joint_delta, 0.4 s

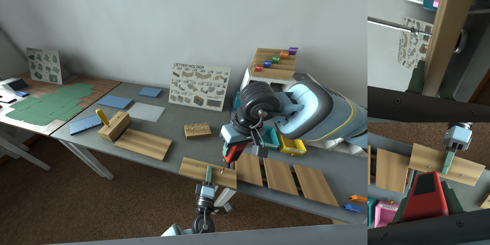R joints 106 47 -78 124 -91 98 66, 406 -186 975, 1 0 -100, -19 98 0, 42. L joints 26 -5 -63 82 -94 -46 5, 423 -134 794, 95 -30 1, 1 -1 -100, 16. Torso joints 432. Base. Head -3 45. Camera 182 -4 1345, 71 -4 -70, -5 -100 0

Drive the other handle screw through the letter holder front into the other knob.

R489502494502486492499490 L500500500501499500499484 B500500500
